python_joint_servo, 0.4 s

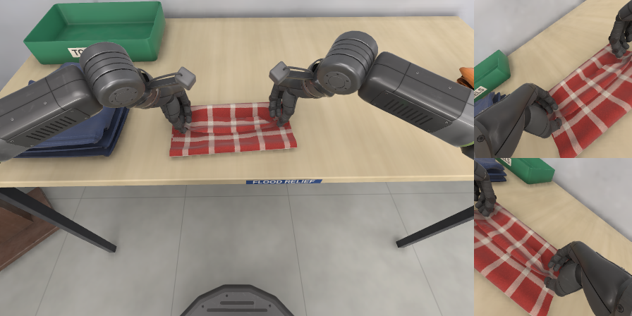R joints 85 40 -73 103 62 -69 50, 559 -98 32, -10 15 -98, 96 26 -6, 20, tips 15 29 124, 21 63 125, 4 64 125, -12 64 122, -28 66 110. L joints 81 44 -69 110 56 -76 61, 539 127 31, -8 -16 -98, -99 10 7, 18, tips 15 -30 124, 21 -63 125, 4 -63 125, -13 -63 122, -28 -64 109. Torso joints 176. Base. Head 0 46. Camera 159 0 445, 56 0 -83, 0 -100 0
right.servo_j([1.483, 0.701, -1.281, 1.794, 1.082, -1.208, 0.880])
right.gripper.move(0.020)
right.move_thumb(0.015, 0.029, 0.124)
right.move_index(0.021, 0.063, 0.125)
right.move_middle(0.004, 0.064, 0.125)
right.move_ring(-0.012, 0.064, 0.122)
right.move_little(-0.028, 0.066, 0.110)
left.servo_j([1.406, 0.772, -1.200, 1.928, 0.976, -1.328, 1.065])
left.gripper.move(0.018)
left.move_thumb(0.015, -0.030, 0.124)
left.move_index(0.021, -0.063, 0.125)
left.move_middle(0.004, -0.063, 0.125)
left.move_ring(-0.013, -0.063, 0.122)
left.move_little(-0.028, -0.064, 0.109)
torso.move(0.176)
base.move(0.000, 0.000, 0.000)
head.move(0.002, 0.800)

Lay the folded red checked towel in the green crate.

right.servo_j([1.506, 0.685, -1.277, 1.761, 1.188, -1.279, 0.830])
right.gripper.move(0.029)
right.move_thumb(0.015, 0.024, 0.124)
right.move_index(0.021, 0.069, 0.125)
right.move_middle(0.004, 0.069, 0.125)
right.move_ring(-0.012, 0.070, 0.122)
right.move_little(-0.027, 0.072, 0.110)
left.servo_j([1.428, 0.756, -1.192, 1.895, 1.088, -1.390, 1.025])
left.gripper.move(0.029)
left.move_thumb(0.015, -0.024, 0.124)
left.move_index(0.021, -0.069, 0.126)
left.move_middle(0.004, -0.069, 0.125)
left.move_ring(-0.013, -0.070, 0.122)
left.move_little(-0.028, -0.072, 0.109)
